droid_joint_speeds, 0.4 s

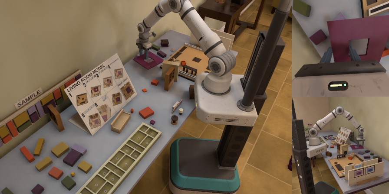R joints 42 50 89 0 41 -88, 510 -399 74, 0 1 -100, -72 69 1, 50. Torso joints 572. Base. Camera 382 1147 1102, 5 -73 -68, -100 -8 1

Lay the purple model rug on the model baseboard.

[0.28, 0.01, -0.05, 0.01, 0.03, 0.18, 0.58, 0.000, 0.000, 0.000, 0.000]
